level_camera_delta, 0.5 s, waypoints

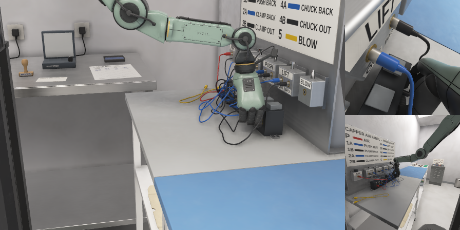R 254 441 1271, 8 87 49, 4 48 -87, 9, tips 22 36 129, 23 76 131, 8 52 89, -14 48 80. Base. Camera 477, 0 32 95, 100 1 0

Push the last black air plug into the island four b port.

R472471496500499500502t502498500i500501500m499500500r500500500 B500500500
